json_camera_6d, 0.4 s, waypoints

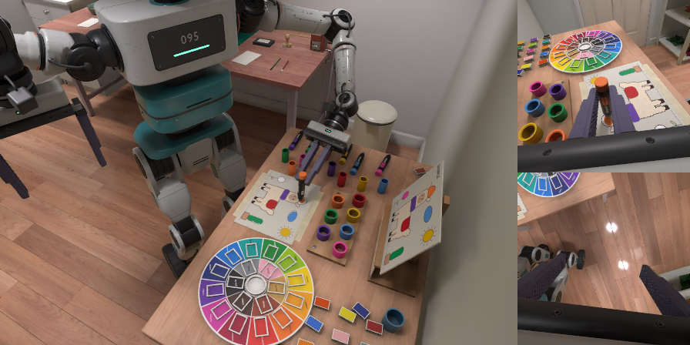R -368 2 615, 2 72 70, -81 42 -41, 128. L 128 18 932, -51 85 -13, -79 -41 45, 19. Base. Camera 759, -2 -72 -70
{"right": {"position": [-0.368, 0.002, 0.615], "rotation": [0.585, 0.556, -0.590, -0.811, 0.422, -0.406], "gripper": 0.128}, "left": {"position": [0.128, 0.018, 0.932], "rotation": [-0.331, -0.338, -0.881, -0.793, -0.406, 0.454], "gripper": 0.019}, "base": [0.000, 0.000, 0.000]}

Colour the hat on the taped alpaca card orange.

{"right": {"position": [-0.368, 0.003, 0.615], "rotation": [0.585, 0.557, -0.590, -0.811, 0.422, -0.406], "gripper": 0.128}, "left": {"position": [0.136, 0.025, 0.928], "rotation": [-0.330, -0.337, -0.882, -0.794, -0.407, 0.452], "gripper": 0.000}, "base": [0.000, 0.000, 0.000]}
